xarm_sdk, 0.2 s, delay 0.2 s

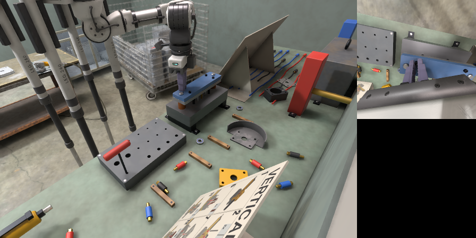R 661 -51 995, 0 1 -100, -17 99 1, 9. Base. Camera 966 -596 1343, -41 67 -62, 87 48 -5
arm.set_servo_cartesian([660.8, -51.1, 994.9, 179.7, 0.0, -170.1])
arm.set_gripper_position(66)
base.move(0.0, 0.0, 0.0)

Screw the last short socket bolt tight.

arm.set_servo_cartesian([660.2, -49.8, 995.9, 179.9, -0.1, -215.2])
arm.set_gripper_position(0)
